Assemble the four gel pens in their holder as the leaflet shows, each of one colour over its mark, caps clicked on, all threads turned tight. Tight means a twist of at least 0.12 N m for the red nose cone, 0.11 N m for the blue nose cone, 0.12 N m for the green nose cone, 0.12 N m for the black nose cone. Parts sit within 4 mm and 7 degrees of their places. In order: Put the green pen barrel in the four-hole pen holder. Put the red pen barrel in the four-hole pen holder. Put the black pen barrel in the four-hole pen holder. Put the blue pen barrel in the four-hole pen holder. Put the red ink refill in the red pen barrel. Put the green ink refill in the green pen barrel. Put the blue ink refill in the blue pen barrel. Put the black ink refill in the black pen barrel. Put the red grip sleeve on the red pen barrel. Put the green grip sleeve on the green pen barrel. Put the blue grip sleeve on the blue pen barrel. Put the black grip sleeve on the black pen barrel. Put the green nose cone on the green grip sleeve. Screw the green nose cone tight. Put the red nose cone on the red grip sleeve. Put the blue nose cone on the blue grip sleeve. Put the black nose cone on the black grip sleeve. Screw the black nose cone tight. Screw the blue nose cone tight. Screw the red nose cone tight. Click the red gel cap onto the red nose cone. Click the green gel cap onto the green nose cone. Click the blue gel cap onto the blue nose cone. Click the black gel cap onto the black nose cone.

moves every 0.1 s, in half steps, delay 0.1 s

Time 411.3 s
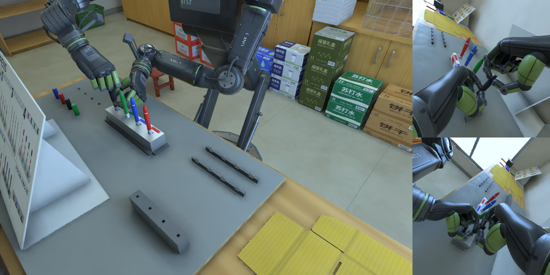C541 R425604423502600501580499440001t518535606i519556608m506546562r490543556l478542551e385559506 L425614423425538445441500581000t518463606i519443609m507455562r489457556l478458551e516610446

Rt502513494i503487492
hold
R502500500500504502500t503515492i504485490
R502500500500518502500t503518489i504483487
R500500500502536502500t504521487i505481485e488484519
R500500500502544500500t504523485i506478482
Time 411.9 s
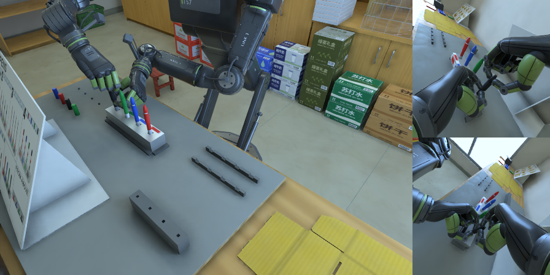C541 R425604423502600501578499438001t518535606i518556608m506546563r490543556l478542551e384559507 L425614423425538445441500581000t518463606i519443609m507455562r489457556l478458551e516610446

R500500502500546500500t504525483i506477480
R500500502500546502500t504527482i506476479
R500500500502542502500
R502500500502526500500 Lt503476482i506527475
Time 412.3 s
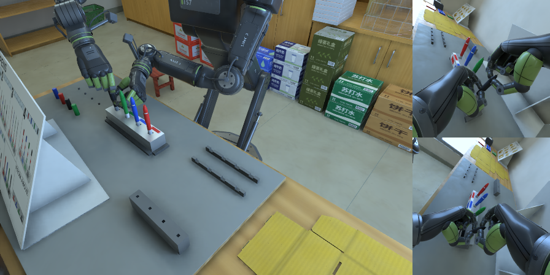C541 R425604423502600501551500414001t517535606i519556608m506546563r490543556l478542551e382555511 L425613423425538445441500581000t518463606i519443609m507455562r489457556l478458551e515610446

R502500500500510500500
hold
hold
R502500500500514502500
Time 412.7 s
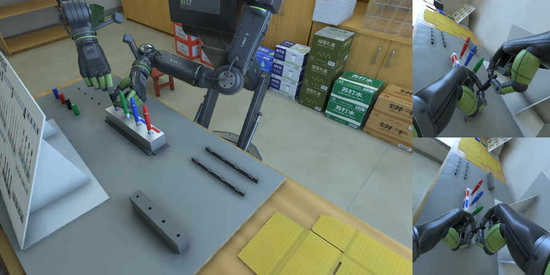C541 R425604423502600501541500409001t517535606i519557608m506546563r490543556l478542551e382554512 L425613423425538445441500581000t518463606i519443609m507455562r489457556l478458551e515610446

R502500500502528502500
R502500502502532502500
R502500502500532500500
R500500500500520500500
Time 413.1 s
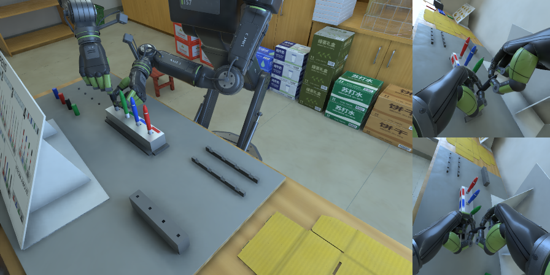C541 R425604423502600501529501404001t517535606i519557608m506546563r490543556l478542551e381554512 L425614423425538445441500581000t518463606i519443609m507455562r489457556l478458551e515610446

R500500500
hold
hold
R502500502502514502500
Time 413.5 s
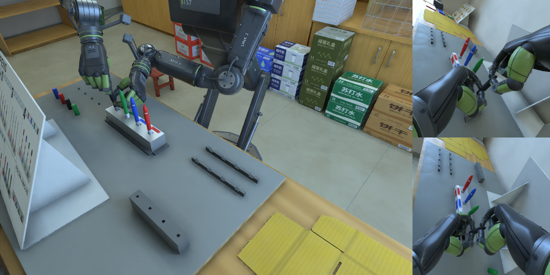C541 R425604423502600501518500402001t516535606i519557608m506546563r490543556l478542551e381554512 L425613423425538445441500581000t518463606i519443609m507455562r489457556l478458551e515610446

R502500502502528502500
R502500502502534500500
R502500500502532500500 Lt504476484i507527474
R502500500500520502500
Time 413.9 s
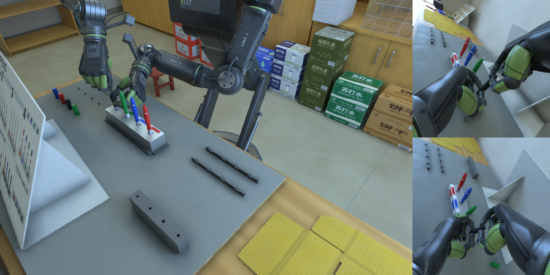C541 R425604423502600501502501400001t515535606i519557608m506546563r490543556l478542551e382554511 L425613423425538445441500581000t517463606i519443609m507455562r489457556l478458551e515610446

R502500500500508502500
hold
Rt507526482i506475478
R500500500502502500500
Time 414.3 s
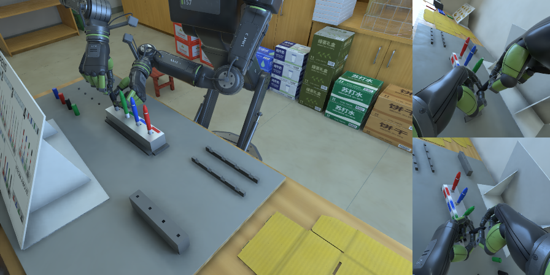C541 R425604423502600501492501400001t515535606i519557608m506546563r490543556l478542551e382554510 L425613423425538445441500581000t517463606i519443609m507455562r489457556l478458551e515610446

R500500502502514500500
R502500502502526502500
R502500502502532502500e507496483
R502500502502532500500
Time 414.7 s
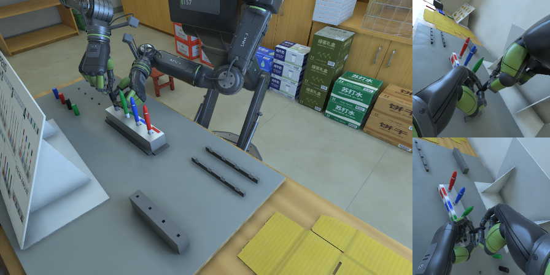C541 R424604423502600501485501401001t516535606i519557608m506546563r490543556l478542551e383554508 L424613423425538445441500581000t517464606i519443609m507455562r489457556l478458551e515610446

R502500500502520500500
hold
hold
Rt506521487i504480484
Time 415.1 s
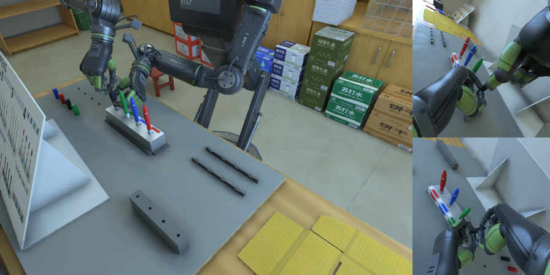C541 R425604423502600501468502405001t516535606i519557608m506546563r490543556l478542551e384554506 L425613423425538445441500581000t517463605i519443609m507455562r489457556l478458551e515610446

Rt502508497i501492496
Rt500499500i500501500
Rt500497500i500503500
Rt500495501i500506500
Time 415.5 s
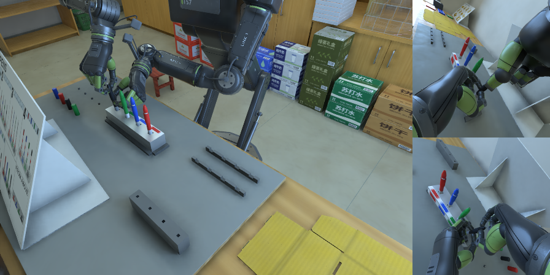C541 R425604423502600502468502405002t516534607i519557608m506546563r490543556l478542551e384554506 L425613423425538445441500581000t517463605i519443609m507455562r489457556l478458551e515610446

Rt501494501i499507500m500499505r500498504l500499504
Rt502496500i499504500m500499506l500499503
Rt501501499m500500506r500498507l501498506
Ri500500499m500500506r500499504l500499503
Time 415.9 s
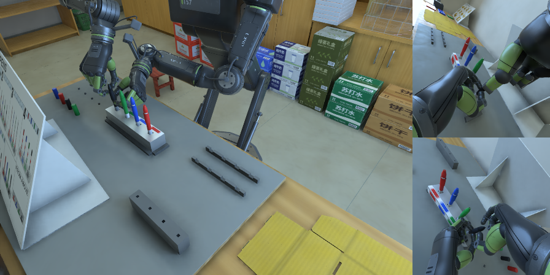C541 R424604423502600502468502405011t517528607i518564608m506545567r490542559l478541553e384554506 L425613423425538445441500581000t517464606i519444609m507455562r489457556l478458551e515610446

Rm500499505r500500504l500500503
Rt501501500m500500502r500500502l500500502
Rm500500502r500500502
Rm500500501r500500502
Rl501500501
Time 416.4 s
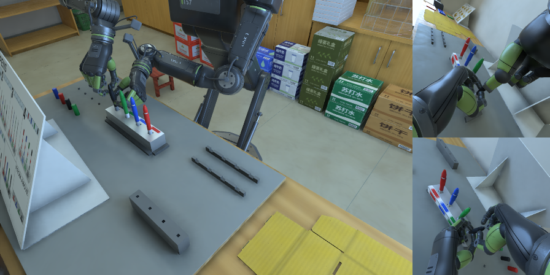C541 R424604423502600502468502405008t517530607i518564608m506544573r490541564l478540558e384554506 L425613423425538445441500581000t517464606i519444609m507455562r489457556l478458551e516610446

hold
R504498502500494500500r500499501
R504498502498460500500
R506498500496424500500e483484535
R504498500496412500500
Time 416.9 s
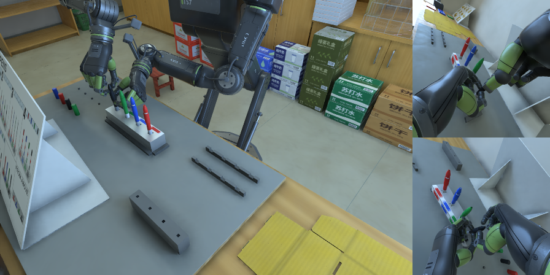C541 R425604424502600502480502402008t518531607i518564608m506544574r490540566l479539559e383554508 L425613423425538445441500581000t517464606i519444609m507455562r489457556l478458551e515610446

R502496498496416498500
R502496498496420498500
R504496498496420498500
R504498498498420498500
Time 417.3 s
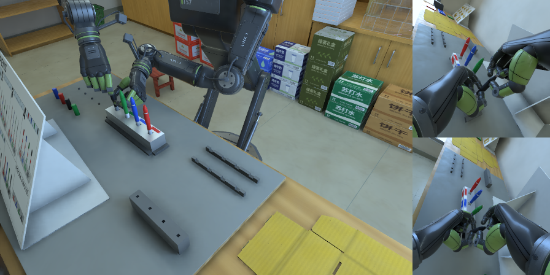C541 R425604423501600501541500409008t518531607i518564608m506544574r490540567l479539559e381552512 L425613423425538445441500581000t517464606i519444609m507455562r489457556l478458551e516610446

R504498498498416500500e523540460
R506498500498406500500
R506498502498404498500 Lt505476485i508527473
R506496500498438498500
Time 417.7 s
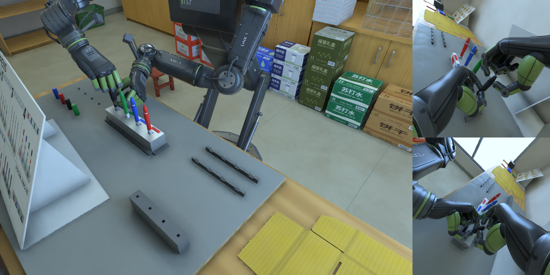C541 R425604423501600501587499450008t518531607i518564608m506544574r490540567l479539559e386559504 L425613423425538445441500581000t517464606i519444609m507455562r489457556l478458551e516610446

R504498500498478500500
hold
Li507526475
hold
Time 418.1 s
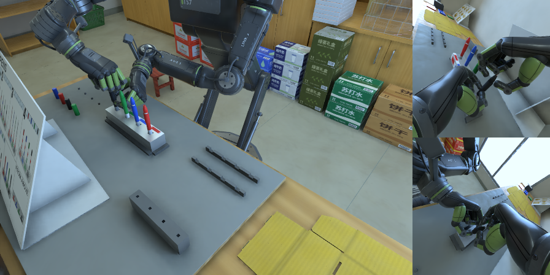C541 R426604423502600500597498476008t518531607i518564608m506544574r490540567l479539559e389560498 L425614423426538445441500580000t518464607i519444608m507455562r489457556l478458551e516610446

hold
R502498500502500502500
R504498500502500504500t500505500i500495500
hold
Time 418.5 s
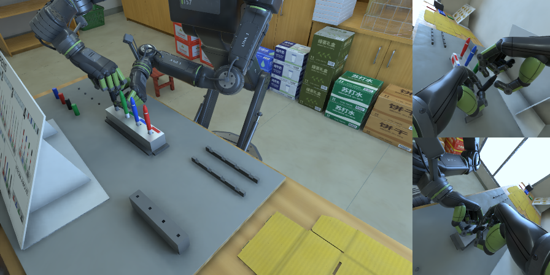C541 R426604423502600500597498476008t518531607i518564608m506544574r490540567l479539559e389560498 L425614423426538445441500580000t519464607i519444608m507455562r489457556l478458551e516610446

Ri500495500
Rt500498499i501495500
Ri501495500m500500501
Ri500499500
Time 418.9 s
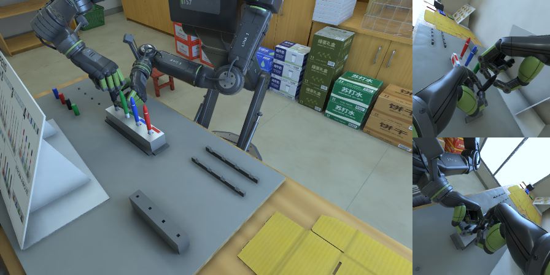C541 R426604423500600501597500475003t518533607i519557608m506544574r490540567l479539559e389560498 L425614423426538445441500581000t519464607i519444608m507455562r489457556l478458551e516610446

Rt501510495i501493495m500500499r500501498l500500499
Rt502517491i503487490m500500497r500500497l500500497
Rt501512494i502490493r500500497
Rt501513494i503488493m500500497r500500497l501500498 Lt503475483
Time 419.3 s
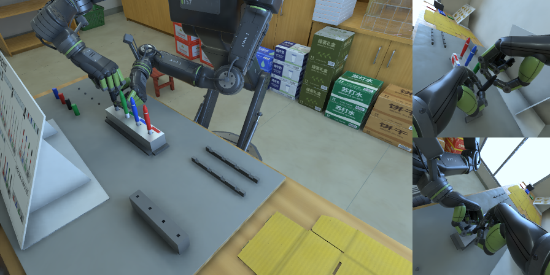C541 R426604423500600501597500475001t518534605i519556607m506544573r490540565l479540558e390560498 L425614423426538445441500580000t519464607i519444608m507455562r489457556l478458551e516610446

Rm500500497r500500497l501501498
Rt501513493i503487492m500500497r500500497l501501498
Rt501514492i503486491m500500497r500500497l500500498
Rm500500497r500500497l500500498
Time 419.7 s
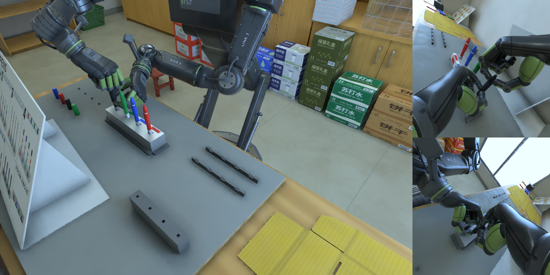C541 R426604423500600501597500475001t518534606i519556608m506544569r490540561l479540555e389559498 L425614423426538445441500580000t519464607i519444608m507455562r489457556l478458551e516610446

Rt501515492i503485490m500500497l500500498
Rm500500497r500501498l500501498
Rt502516491i503484489m500500497r500501498
Rt502518490i503483488m500501498l500501499
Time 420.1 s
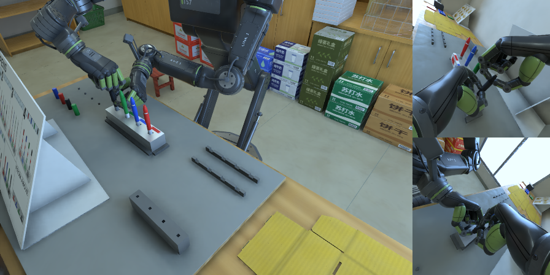C541 R426604423500600501597500475001t518534606i519556608m506544565r490540558l479541552e389559498 L425614423426538445441500580000t519464607i519444608m507455562r489457556l478458551e516610446

Rt502519488i504481486r499501499l500501499
Rt502521487i504480485m500501499
Rt503523485i505478483r500501499
R502498500500504500500t504526482i506476480r500502499
R502498500500518500500
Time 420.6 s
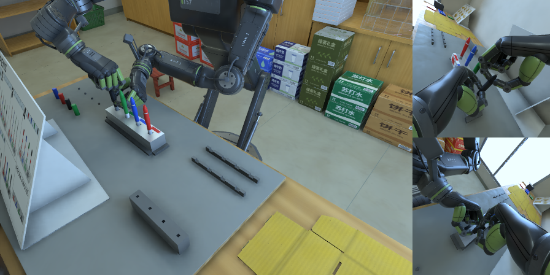C541 R426604423500600501597500475001t518534606i519556608m506545563r490542556l478542551e389559498 L425614423426538445441500580000t519464607i519444608m507455562r489457556l478458551e516610446

R500500500500536502500t504526481i506476479
R500500502500544502500
R500500502500544500500
R502500502500544500500
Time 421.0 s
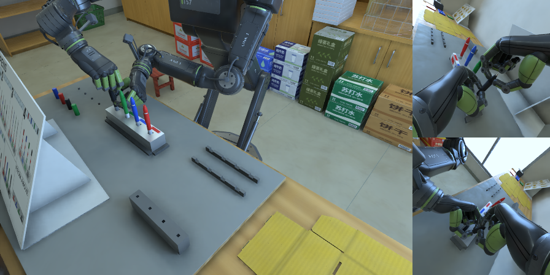C541 R426604423500600501588500452001t517535606i519556608m506545563r490543556l478542551e387559503 L425614423425538445441500581000t518464606i519444608m507455562r489457556l478458551e516610446

R502500500500542500500
R502500500500528500500
hold
R500500500500502502500
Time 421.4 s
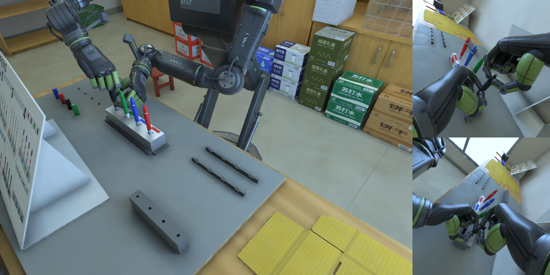C541 R426604423501600500573500432001t516535606i519557608m506545563r490543556l478542551e384559508 L425614423425538445441500581000t518464606i519444609m507455562r489457556l478458551e516610446

hold
R502500500500504502500
R500500500500520502500
R500500500500532502500
